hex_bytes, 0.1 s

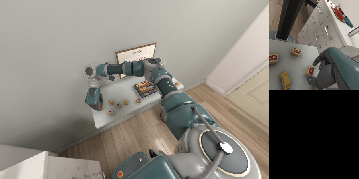R -216 502 284, 1 100 1, -9 1 -100, 18, tips 14 24 124, 15 70 125, 6 44 74, -10 40 66, -21 39 60. Camera 1384, 0 77 64, 100 0 0

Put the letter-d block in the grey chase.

8017FC812800800800D08800800800800800800800800800800800800800800800
